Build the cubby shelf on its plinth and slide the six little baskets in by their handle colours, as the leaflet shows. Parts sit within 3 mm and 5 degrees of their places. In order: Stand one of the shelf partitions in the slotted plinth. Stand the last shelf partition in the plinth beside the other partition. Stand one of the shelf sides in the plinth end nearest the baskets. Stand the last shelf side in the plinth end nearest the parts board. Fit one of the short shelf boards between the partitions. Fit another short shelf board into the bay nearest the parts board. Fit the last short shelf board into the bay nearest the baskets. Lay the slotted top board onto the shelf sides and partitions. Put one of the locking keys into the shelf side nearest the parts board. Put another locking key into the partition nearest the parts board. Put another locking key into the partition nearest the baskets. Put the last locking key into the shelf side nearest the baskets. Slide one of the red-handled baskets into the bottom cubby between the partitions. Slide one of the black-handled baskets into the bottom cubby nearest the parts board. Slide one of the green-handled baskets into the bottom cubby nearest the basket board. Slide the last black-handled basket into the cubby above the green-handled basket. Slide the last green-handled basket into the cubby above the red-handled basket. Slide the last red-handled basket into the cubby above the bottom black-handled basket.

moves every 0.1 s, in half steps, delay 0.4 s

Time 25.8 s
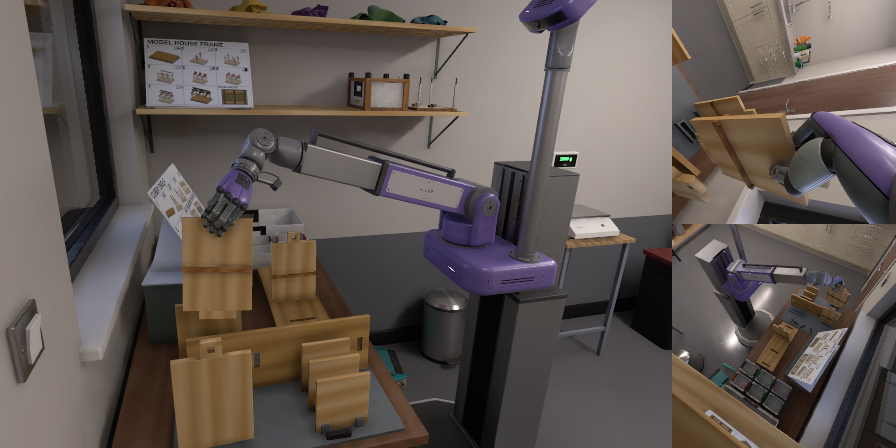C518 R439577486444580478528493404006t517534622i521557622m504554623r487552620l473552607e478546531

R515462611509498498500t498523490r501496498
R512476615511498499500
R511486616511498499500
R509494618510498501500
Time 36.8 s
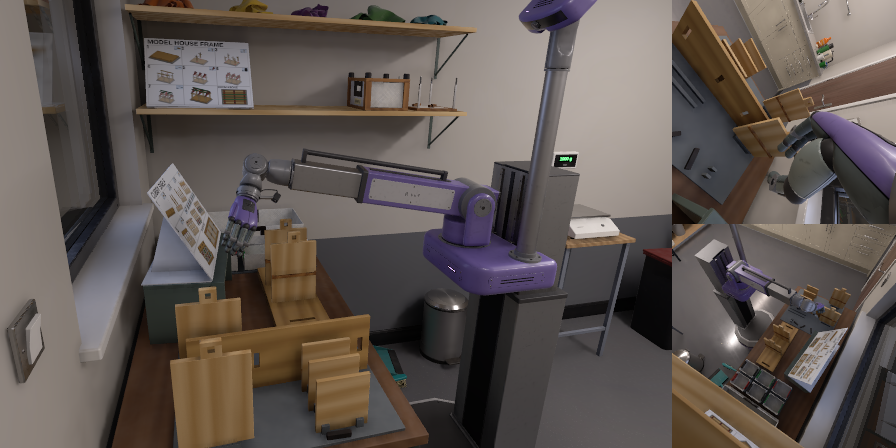C518 R437609527460591490531503405030t515525622i521570623m504570623r487571620l472572608e471565565

R475506405499502498500
R481512427
R489512456498502500500
R496506483
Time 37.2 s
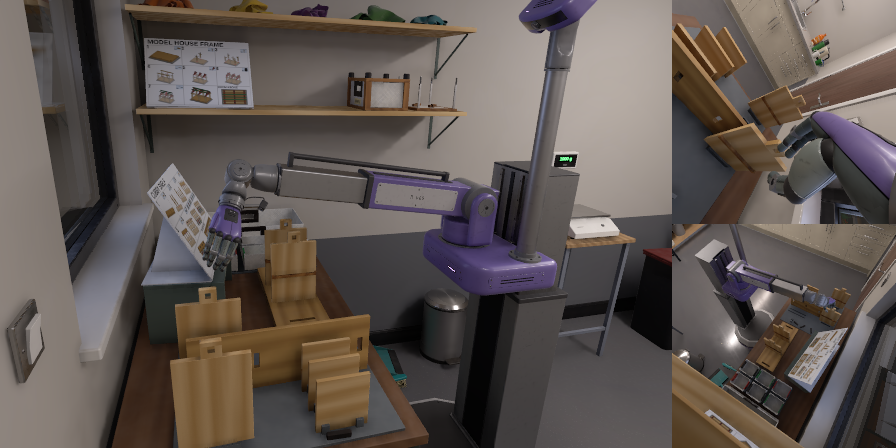C518 R432609504464593490530501404030t515525622i521570623m504570623r487571620l472572608e463565545

hold
hold
hold
hold
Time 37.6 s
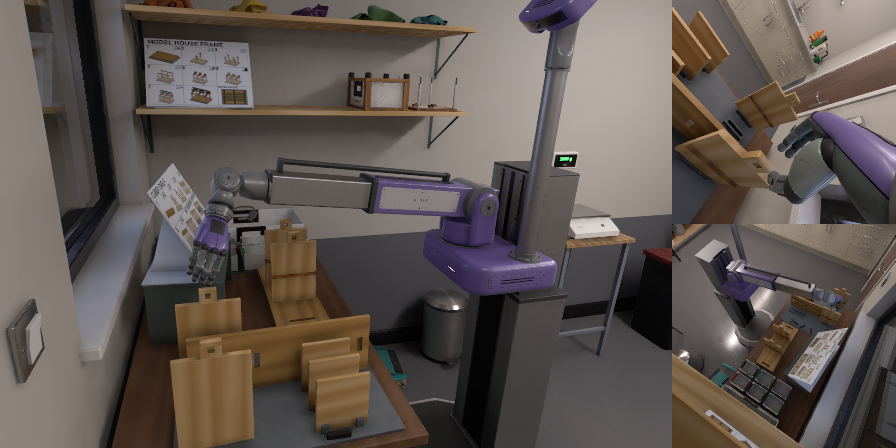C518 R428612491465593490528500404030t515525622i521570623m504570623r487571620l472572608e458566531

R503498505
R503496505
R503496505
hold
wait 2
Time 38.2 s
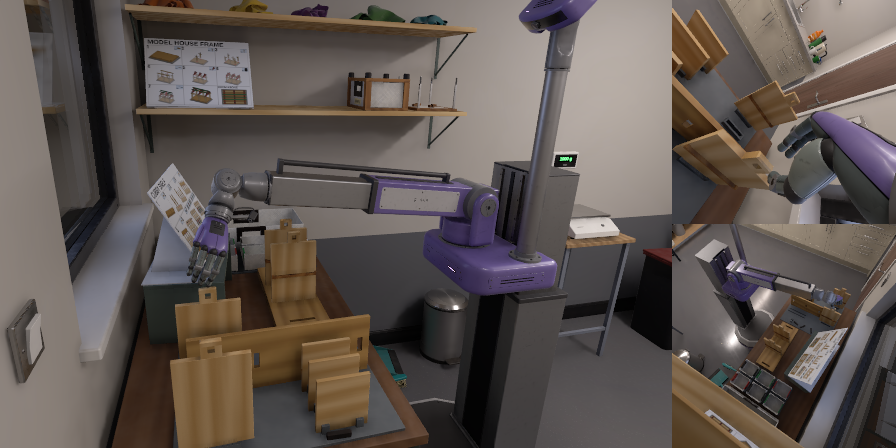C518 R428612491464593489528500404030t515525622i521570623m504570623r487571620l472572608e458567531

R501526502
R501554502
R501576502
R503580503t500502500i500501500m500498500r500497500l500501500
R503572503t500505500i500498500m500495500r500494500l500498500
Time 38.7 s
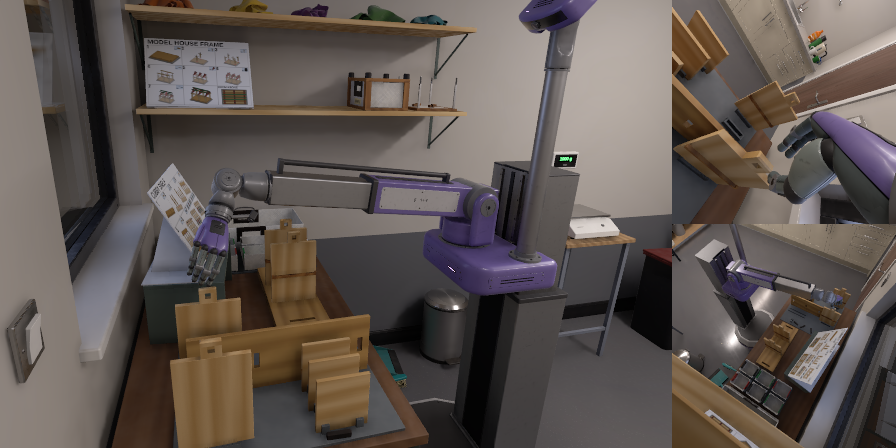C518 R428612491464593489528500404030t515525622i521570623m504570623r487571620l472572608e458567531

R503554503m500495500r500494500
R501528502t500504500m500494500r500494500l500497500
R501508502t500504500i500498500m500494500r500494500l500497500
Rt500504500i500498500m500494500r500494500l500497500
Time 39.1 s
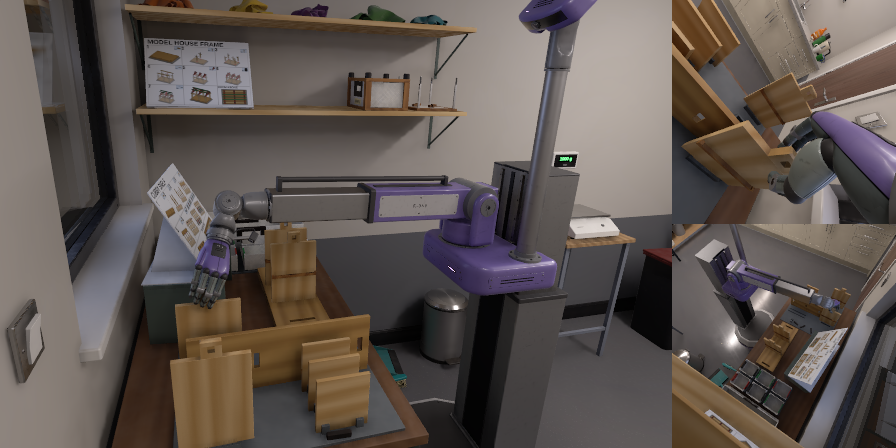C518 R428628491464593489528500404029t515526622i521571623m504569623r487569620l472573608e458579531

Rt500504500i500498500m500494500r500494500l500497500
Rt500504500i500498500m500494500r500494500l500497500
Rt500499500i500497501m500494500r500494500l500494500
Rm500500499r500499499l500493500
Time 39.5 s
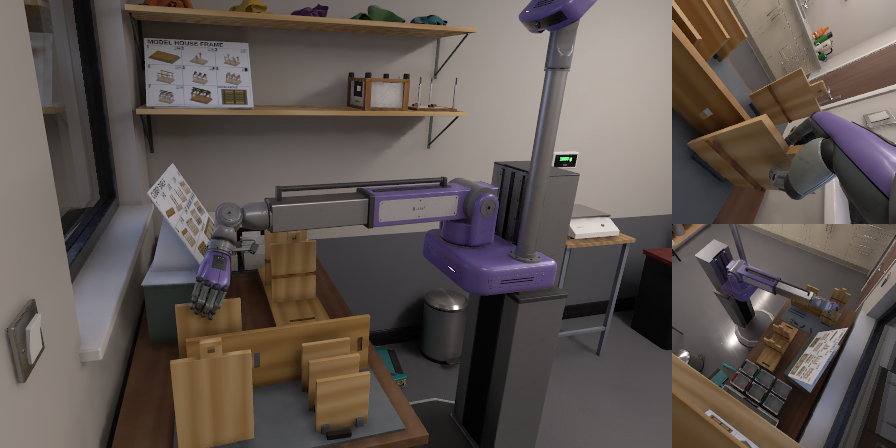C518 R428634491464593489528500404018t515531622i521568623m504561623r487561620l472569608e459586531

Ri501496500l500493500
Ri501495499l500493499
Ri500495499l500494499
hold
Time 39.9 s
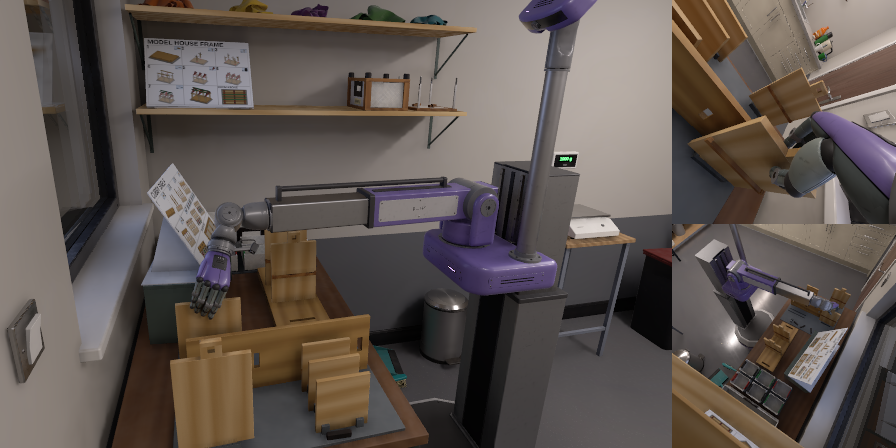C518 R428634491464593489528500404014t515531623i521565623m504556624r487555620l472563608e459586531

Ri500499500
hold
hold
Ri500497499
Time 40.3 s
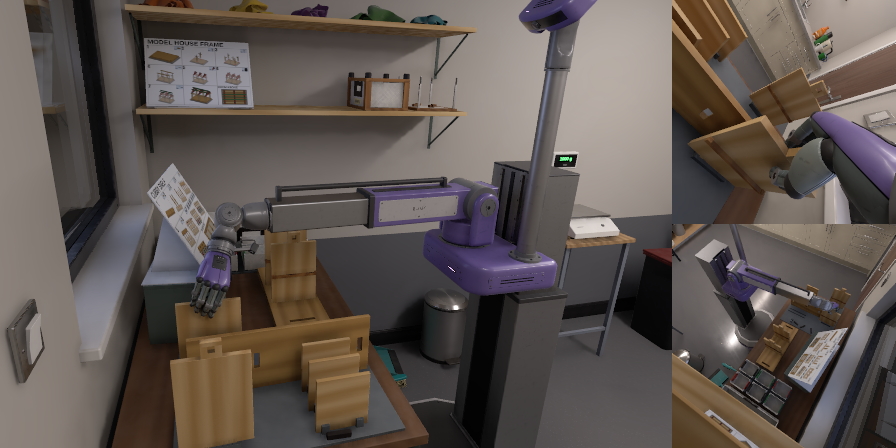C518 R428634491464593489528500404012t515531622i521559622m504557623r487556619l472555607e459586531

Ri500495499l500501500
Ri500497499l501504501
Rt500505499i500506501l501505501
Rt501514496i499502500m500498499
R501486502t502521492i499496499m500495498r501498499l500499500
R501462504t502522490i499491497m501493497r501497499
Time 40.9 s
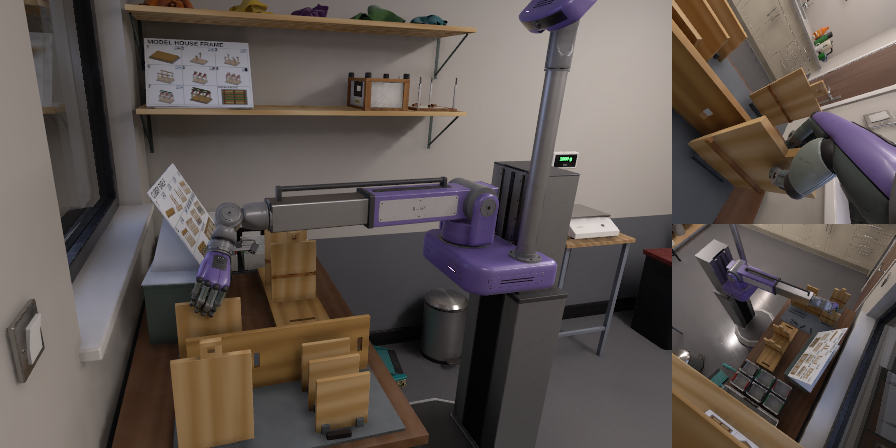C518 R428634491464593489528500404011t515531622i521556621m504557623r487556619l472555607e459586531

R503434511500504500500t502520492m501491497r501495498
R506412524500510498500t502520492i500491498l500499500
R508402541499520496500m500491496l500499500
R509398562500532492500t499518492i500488497r500499500
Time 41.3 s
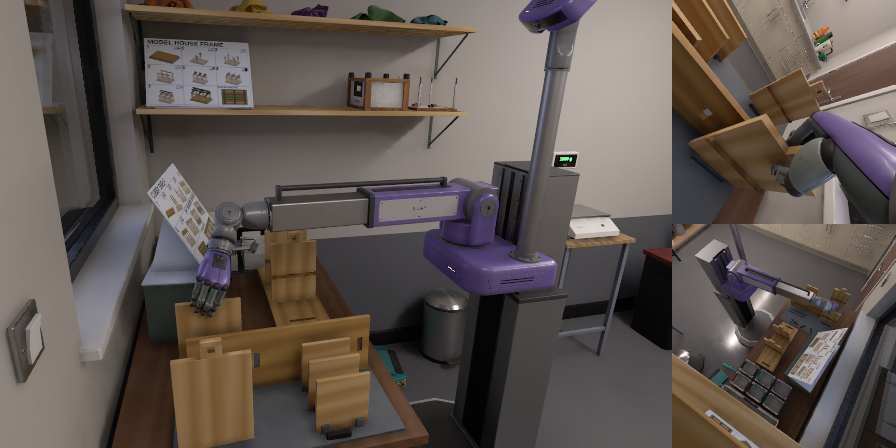C518 R428632491464593489528500404008t516536621i521559622m504558623r488558620l473558608e459585531

R512402575499538489500l500499500
R515412580499542489500
R518420583500542492500
R522426584500544494500
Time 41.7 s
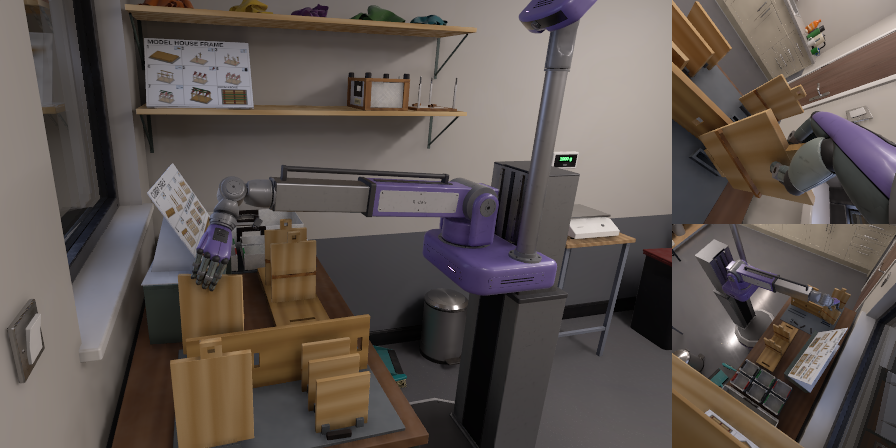C518 R429615497465594493519499402006t518537621i521560622m504557623r488555618l472557607e461572534

R524430583500544494500
R527436581499544496500
R531438582501544496500t498520491i500490497
R533444583502544499500
